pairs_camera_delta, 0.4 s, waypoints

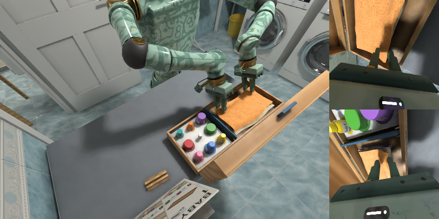R 253 -12 675, 32 80 51, -46 -33 82, 25. L 406 -100 727, 32 80 51, -47 -33 82, 24. Base. Camera 1422, -8 -58 -81

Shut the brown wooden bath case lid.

R: position x=-8 y=-20 z=-14 rotation rx=-0.1 ry=+0.0 rz=+0.0 grip=+3 | L: position x=-8 y=-19 z=-15 rotation rx=+0.0 ry=-0.1 rz=+0.1 grip=+3
